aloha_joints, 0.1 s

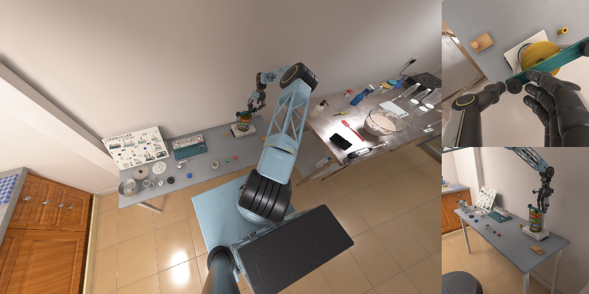R joints 49 74 32 61 -38 54 -68, 776 -477 287, 0 0 -100, 60 80 0, 38, tips 0 -32 176, 30 29 178, 0 30 178, -30 29 178. Torso joints 845. Camera 3 176 1201, 48 -20 -85, -39 -92 0
[0.851, 1.293, 0.551, 1.067, -0.666, 0.942, -1.182, 0.25, 0.000, -0.032, 0.176, 0.030, 0.029, 0.178, 0.000, 0.030, 0.178, -0.030, 0.029, 0.178, 0.845]

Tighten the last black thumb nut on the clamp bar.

[0.876, 1.311, 0.612, 1.063, -0.734, 0.967, -1.546, 0.25, 0.000, -0.033, 0.176, 0.030, 0.030, 0.178, 0.000, 0.030, 0.178, -0.030, 0.029, 0.178, 0.845]
